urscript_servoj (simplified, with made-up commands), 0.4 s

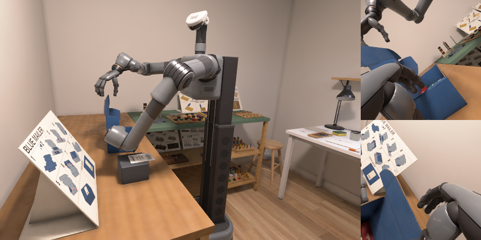R joints 65 59 -60 122 56 -64 48, 567 -29 299, 7 4 -100, 84 54 8, 63, tips 16 7 123, 27 87 125, 6 87 125, -16 87 121. L joints 70 59 -122 79 25 61 34, 512 141 77, -1 -58 -82, 2 82 -58, 64, tips 16 -6 124, 27 -86 125, 6 -87 125, -16 -87 121. Torso joints 748. Base. Camera 520 1146 452, -29 -92 -25, -95 29 4
right: servoj([1.1398, 1.0370, -1.0460, 2.1342, 0.9738, -1.1115, 0.8338])
right: rq_move(87)
right: set_thumb([0.016, 0.007, 0.123])
right: set_index([0.027, 0.087, 0.125])
right: set_middle([0.006, 0.087, 0.125])
right: set_ring([-0.016, 0.087, 0.121])
left: servoj([1.2206, 1.0355, -2.1247, 1.3852, 0.4384, 1.0583, 0.5852])
left: rq_move(86)
left: set_thumb([0.016, -0.006, 0.124])
left: set_index([0.027, -0.086, 0.125])
left: set_middle([0.006, -0.087, 0.125])
left: set_ring([-0.016, -0.087, 0.121])
set_torso([0.748])
set_base([0.000, 0.000, 0.0000])

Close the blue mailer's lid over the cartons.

right: servoj([1.0681, 1.0285, -1.0824, 2.1346, 0.8705, -1.0628, 0.8605])
right: rq_move(86)
right: set_index([0.028, 0.087, 0.125])
left: servoj([1.1950, 1.0162, -2.1260, 1.3414, 0.4399, 1.0891, 0.5750])
left: set_thumb([0.016, -0.007, 0.124])
left: set_index([0.027, -0.087, 0.125])
set_base([0.000, 0.000, -0.0003])
